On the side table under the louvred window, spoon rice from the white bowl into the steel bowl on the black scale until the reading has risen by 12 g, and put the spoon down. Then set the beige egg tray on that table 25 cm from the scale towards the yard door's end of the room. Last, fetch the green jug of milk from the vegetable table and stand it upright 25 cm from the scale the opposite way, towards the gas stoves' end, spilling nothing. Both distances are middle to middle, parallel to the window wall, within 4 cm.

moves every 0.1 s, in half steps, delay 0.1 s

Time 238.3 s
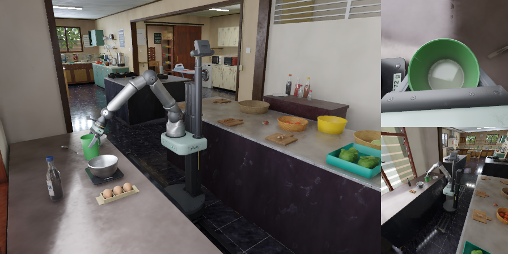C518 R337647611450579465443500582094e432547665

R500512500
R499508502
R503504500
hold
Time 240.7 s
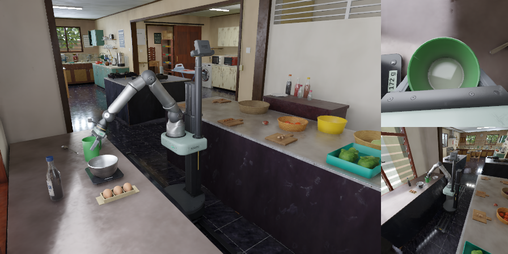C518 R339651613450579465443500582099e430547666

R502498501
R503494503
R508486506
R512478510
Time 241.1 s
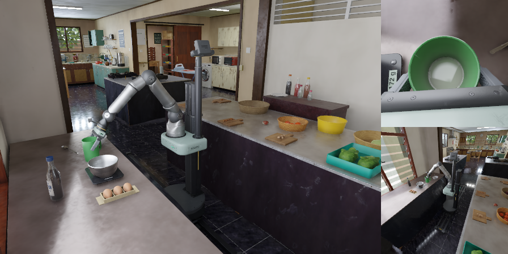C518 R339651613450579465443500582110e431547666

R520466514
R526458519
R532452524
R537448527
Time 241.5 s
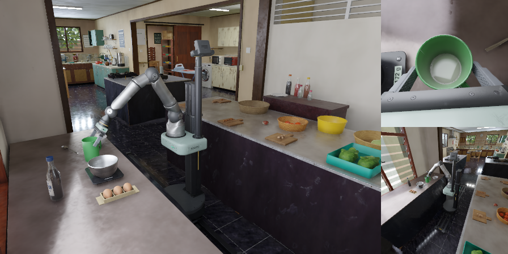C518 R344644616450579465443500582110e437542669

R543444530
R548444533
R554442538
R555442540
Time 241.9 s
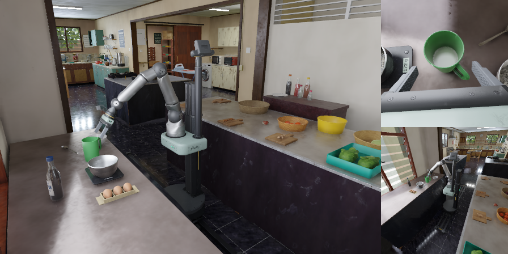C518 R353631622450579465443500582110e450535677

R551448536
R540458530
R529470521
R517482514
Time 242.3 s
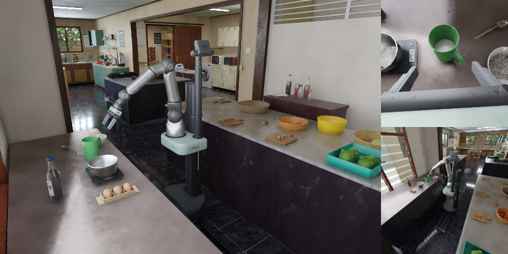C518 R364620630450579465443500582110e461529692

R508492506
hold
hold
R498500499498500499500
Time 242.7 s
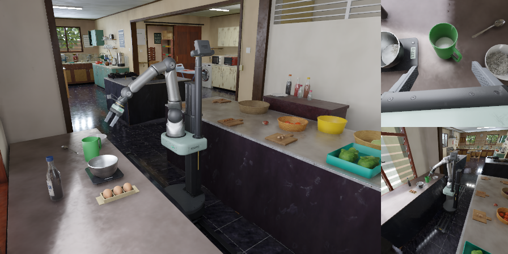C518 R367617632450579466443499582110e463529697

hold
hold
hold
hold
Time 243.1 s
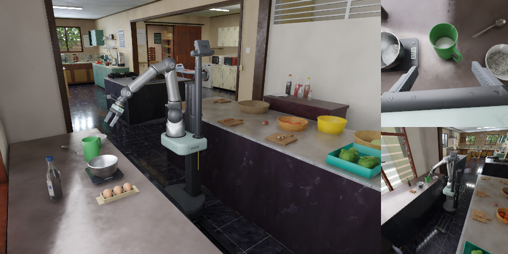C518 R367617632450579465443500582110e463529697

hold
hold
hold
hold
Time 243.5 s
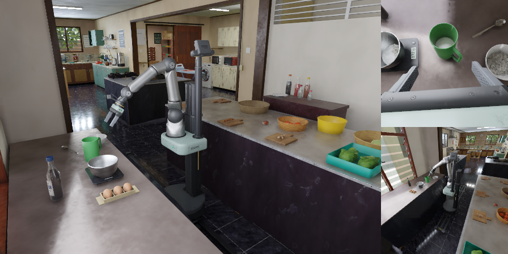C518 R367617632450579465443500582110e463529697

hold
hold
hold
hold
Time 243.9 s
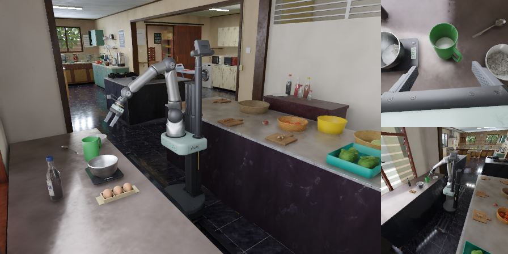C518 R367617632450579465443500582110e463529697

done
